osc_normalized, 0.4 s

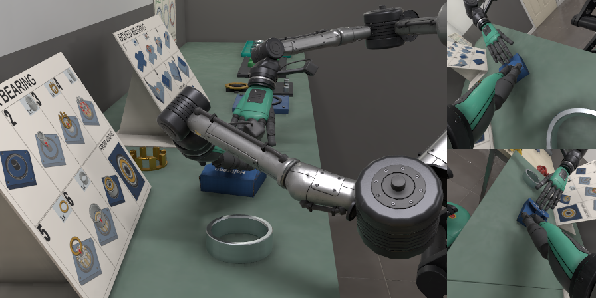R 498 -45 24, 0 -4 -100, -2 100 -4, 29, tips 56 104 74, 27 143 96, 4 153 102, -18 145 97, -40 123 85. L 489 225 22, 0 -7 -100, -7 100 -7, 30, tips 56 -104 75, 27 -143 97, 5 -153 103, -18 -145 98, -40 -122 85. Base. Camera 161 1061 426, 34 -88 -32, -93 -36 -1

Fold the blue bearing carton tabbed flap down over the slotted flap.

[0.000, 0.003, -0.007, 0.027, 0.001, 0.001, 0.70, 0.000, 0.000, 0.000, 0.000, 0.000, 0.000, 0.000, 0.000, 0.000, 0.000, 0.000, 0.000, 0.000, 0.000, 0.000, -0.004, 0.002, -0.005, 0.000, 0.000, 0.000, 0.37, 0.000, 0.000, 0.000, 0.000, 0.000, 0.000, -0.002, 0.001, -0.013, 0.000, 0.000, 0.000, 0.000, 0.000, 0.000, 0.000, 0.000, 0.000]
